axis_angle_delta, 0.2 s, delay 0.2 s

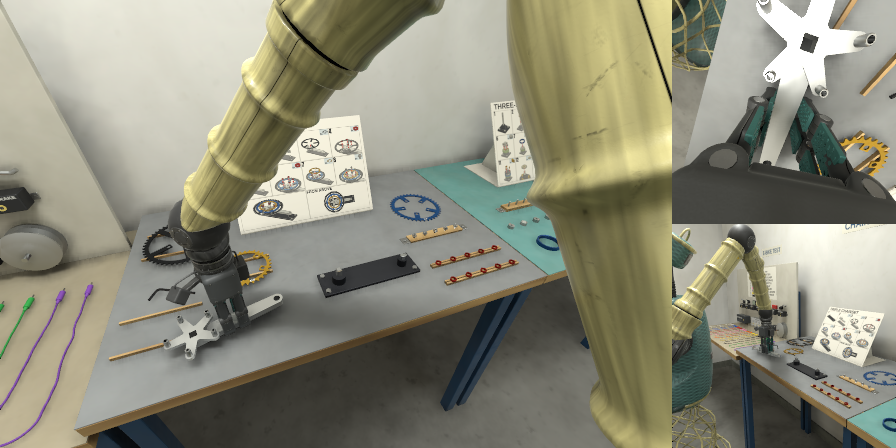R 491 233 888, 1 -1 -100, 81 59 0, 29. Base. Camera 138 6 1383, 81 5 -59, 6 -100 0

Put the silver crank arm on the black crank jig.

position: 2.3 -5.8 5.5; rotation: 0.14 -0.07 -0.99 2.8; gripper: 0.0
